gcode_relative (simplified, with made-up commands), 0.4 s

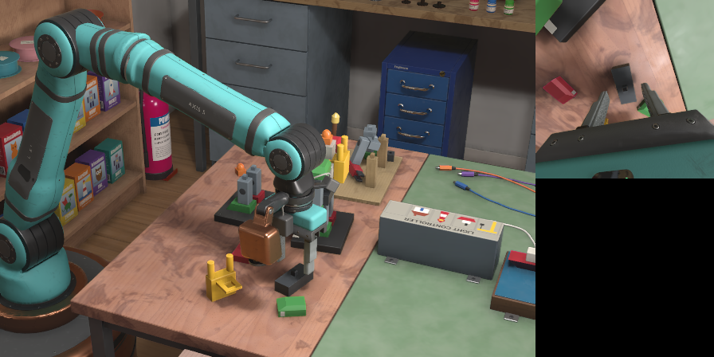R 687 -476 54, 0 0 -100, 76 -65 0, 57. Camera 607 -1789 937, 2 88 -48, 100 -3 0

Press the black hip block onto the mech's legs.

G91 G1 X0.8 Y0.4 Z-30.5
